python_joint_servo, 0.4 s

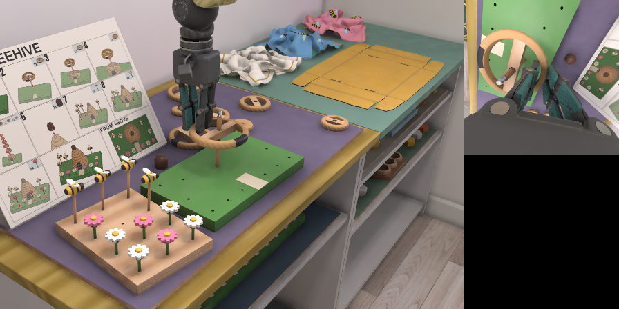R joints 141 -10 -13 98 23 -50 81, 766 -240 887, -5 3 -100, 98 -19 -6, 17. Torso joints 495. Camera 350 752 1414, 28 -83 -49, -94 -35 5
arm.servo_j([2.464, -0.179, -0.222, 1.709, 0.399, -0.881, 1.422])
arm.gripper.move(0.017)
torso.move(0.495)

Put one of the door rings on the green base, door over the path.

arm.servo_j([2.389, -0.168, -0.207, 1.722, 0.418, -0.787, 1.407])
arm.gripper.move(0.007)
